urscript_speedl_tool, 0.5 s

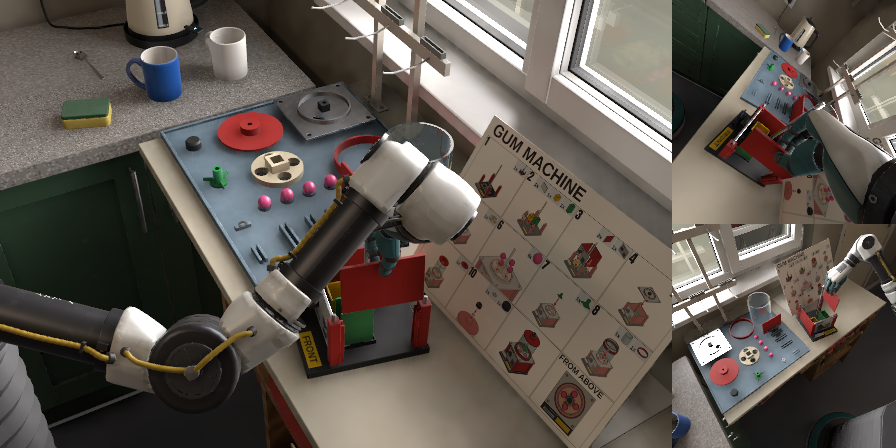R 65 770 791, -1 100 4, -34 -4 94, 0, tips 15 40 124, 21 56 125, 3 54 123, -10 40 66, -21 39 59. Base. Camera 969, 0 66 75, 100 0 0

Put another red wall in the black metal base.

speedl(in_tool([0.008, 0.001, 0.019, 0.00, -0.03, -0.10]), a=5)
rq_move(255)
set_thumb([0.000, 0.000, 0.000])
set_index([0.000, 0.000, 0.000])
set_middle([0.000, 0.000, 0.000])
set_ring([0.000, 0.000, 0.000])
set_little([0.000, 0.000, 0.000])
set_base([0.000, 0.000, 0.000])
